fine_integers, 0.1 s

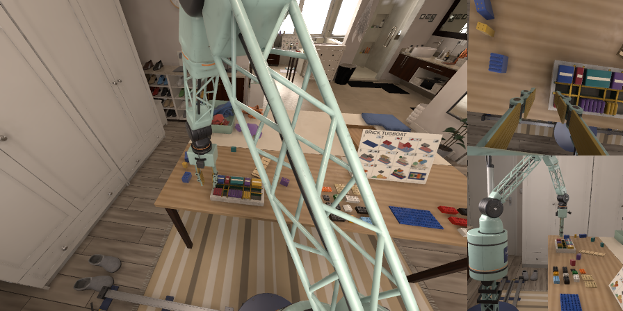R 584 430 92, 0 -1 -100, -1 -100 1, 54. Base. Camera 63 221 783, 73 10 -67, 13 -99 0
58391,42967,9207,31346,-137,-36,5409,0,0,0

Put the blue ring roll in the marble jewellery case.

60697,48417,9007,31442,-412,81,5409,-2,-8,0
